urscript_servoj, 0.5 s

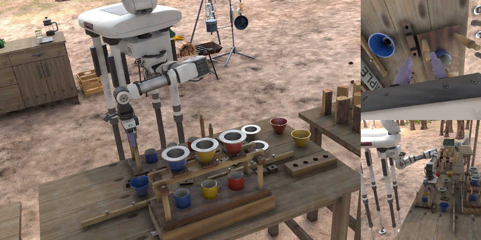R joints -12 105 90 116 -104 -83 -1, 538 -316 192, 0 0 -100, -98 21 0, 38. Torso joints 654. Base. Camera 1960 -832 1010, -79 43 -45, 53 84 -12
servoj([-0.2148, 1.8374, 1.5718, 2.0287, -1.8141, -1.4559, -0.0142])
rq_move(167)
set_torso([0.654])
set_base([0.000, 0.000, 0.0000])

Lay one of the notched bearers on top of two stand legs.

servoj([-0.0573, 1.7485, 1.7081, 1.8353, -1.7080, -1.3986, 0.0326])
rq_move(156)
